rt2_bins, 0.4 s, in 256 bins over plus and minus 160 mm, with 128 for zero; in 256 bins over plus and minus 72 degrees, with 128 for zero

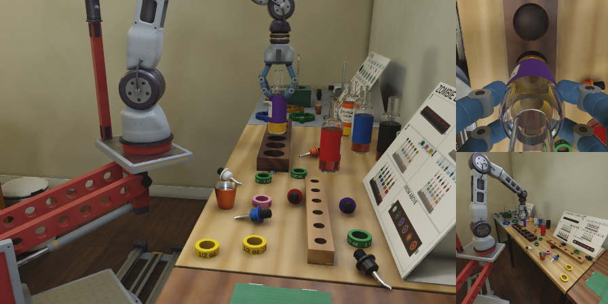R 649 -250 190, 1 0 -100, 70 -71 0, 40, tips 19 -28 145, 18 28 146, -18 26 146, -18 -26 146. Base. Camera -188 -1155 400, 55 77 -31, 81 -58 -1

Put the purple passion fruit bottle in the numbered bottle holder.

0 129 128 123 128 128 128 204 128 128 128 128 128 128 128 128 128 128 128 128 128 128 128
